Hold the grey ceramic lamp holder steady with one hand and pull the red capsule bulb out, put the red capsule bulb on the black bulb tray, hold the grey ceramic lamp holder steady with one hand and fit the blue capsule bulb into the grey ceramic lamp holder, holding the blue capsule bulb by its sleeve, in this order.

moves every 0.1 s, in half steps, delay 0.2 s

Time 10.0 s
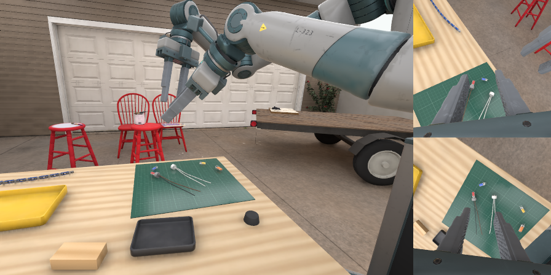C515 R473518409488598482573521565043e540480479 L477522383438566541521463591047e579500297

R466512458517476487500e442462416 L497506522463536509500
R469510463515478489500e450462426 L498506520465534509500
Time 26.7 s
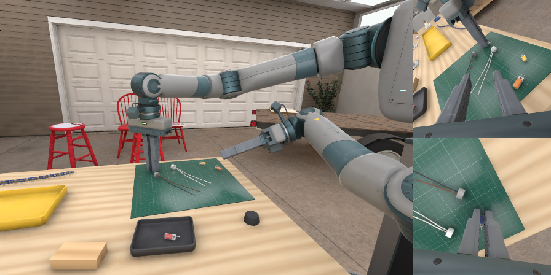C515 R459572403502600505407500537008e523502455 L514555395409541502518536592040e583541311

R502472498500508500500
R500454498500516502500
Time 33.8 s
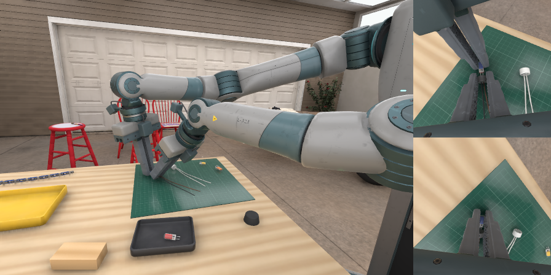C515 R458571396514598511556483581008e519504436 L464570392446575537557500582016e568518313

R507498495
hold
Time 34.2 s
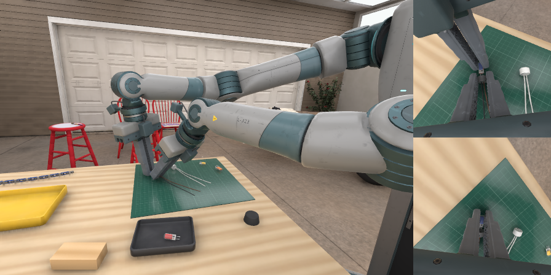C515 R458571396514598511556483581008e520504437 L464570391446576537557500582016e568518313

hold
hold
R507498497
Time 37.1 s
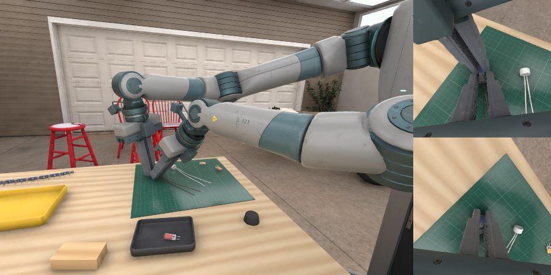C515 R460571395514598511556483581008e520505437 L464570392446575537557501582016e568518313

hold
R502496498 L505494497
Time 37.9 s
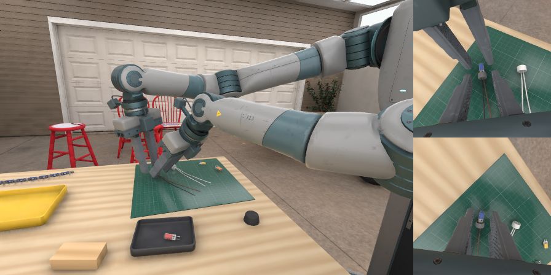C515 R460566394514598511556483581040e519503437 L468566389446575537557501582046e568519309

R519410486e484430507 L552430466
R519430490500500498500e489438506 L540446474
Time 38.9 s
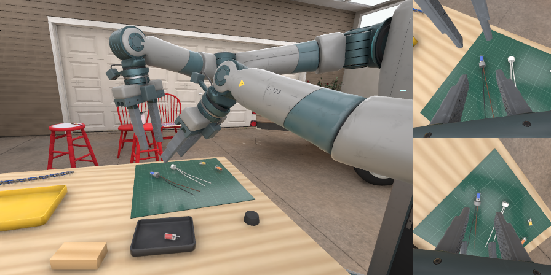C515 R462547391514598511556483581045e516488441 L478551382445575537556501583050e568516293

hold
hold
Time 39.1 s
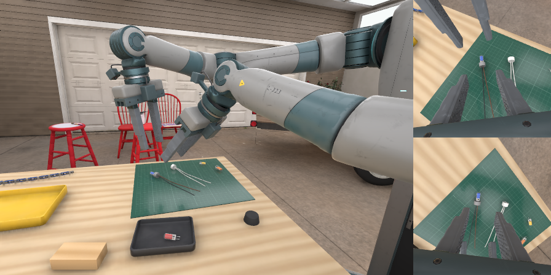C515 R462547391514598511556483581045e516488441 L478551382446575537556501583050e568516293

hold
hold
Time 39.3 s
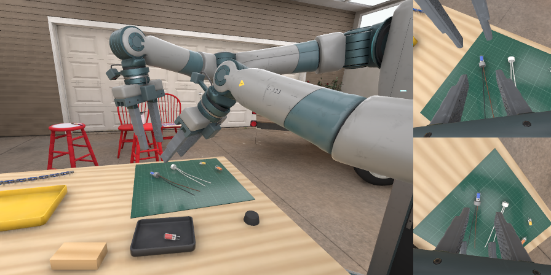C515 R462547391514598511556483581045e516488441 L478551382446575537556501583050e568516293

hold
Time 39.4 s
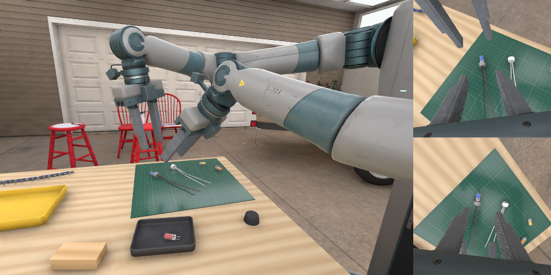C515 R462547391514598511556483581045e516488441 L478551382446575537556501583050e568516293

hold
hold
hold
L502498498
done
